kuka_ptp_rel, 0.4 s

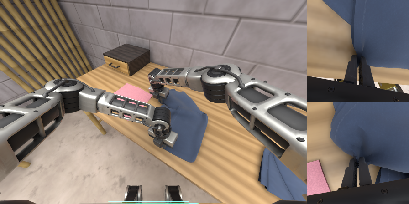R joints 81 -5 -119 40 -88 68 -99, 572 -49 816, 13 -18 -97, -53 -84 8, 7. L joints 73 9 -106 104 -109 70 -113, 291 -46 814, -6 -10 -99, -53 -84 12, 6. Torso joints 434. Base. Head 0 48. Camera 118 0 1306, 67 0 -74, 0 -100 0

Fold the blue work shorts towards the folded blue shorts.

R: PTP_REL {A1 1.08, A2 0.92, A3 0.12, A4 1.97, A5 0.04, A6 0.36, A7 0.71}
R: GRIP(7.7)
L: PTP_REL {A1 0.12, A2 -0.20, A3 0.14, A4 -0.08, A5 0.19, A6 0.14, A7 0.04}
L: GRIP(6.7)
